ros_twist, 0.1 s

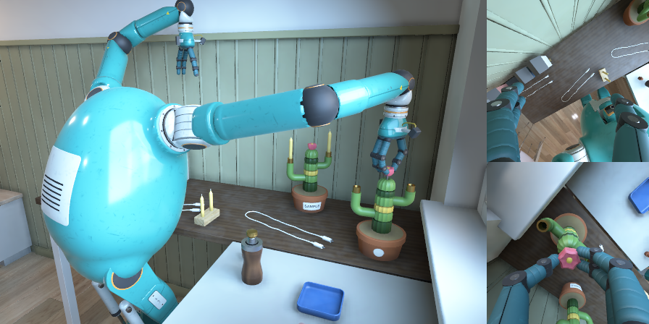R 458 -610 1008, 1 0 -100, -92 39 -1, 23, tips 0 -20 145, 12 20 146, -12 20 146. L 400 186 1256, 0 0 -100, -28 -96 0, 126, tips 0 75 145, 12 -74 147, -12 -74 147. Base. Camera -512 -925 1319, 71 64 -30, 67 -75 -1

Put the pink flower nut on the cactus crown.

right_twist: {linear: {x: 0.000, y: 0.000, z: -0.017}, angular: {x: 0.00, y: 0.00, z: 0.00}}
right_gripper: {position: 0.008}
right_thumb: {thumb_x: 0.000, thumb_y: 0.000, thumb_z: 0.000}
right_index: {index_x: 0.000, index_y: 0.000, index_z: 0.000}
right_middle: {middle_x: 0.000, middle_y: 0.000, middle_z: 0.000}
left_twist: {linear: {x: 0.000, y: 0.000, z: 0.000}, angular: {x: 0.00, y: 0.00, z: 0.00}}
left_gripper: {position: 0.126}
left_thumb: {thumb_x: 0.000, thumb_y: 0.000, thumb_z: 0.000}
left_index: {index_x: 0.000, index_y: 0.000, index_z: 0.000}
left_middle: {middle_x: 0.000, middle_y: 0.000, middle_z: 0.000}
cmd_vel: {linear: {x: 0.000, y: 0.000}, angular: {z: 0.00}}
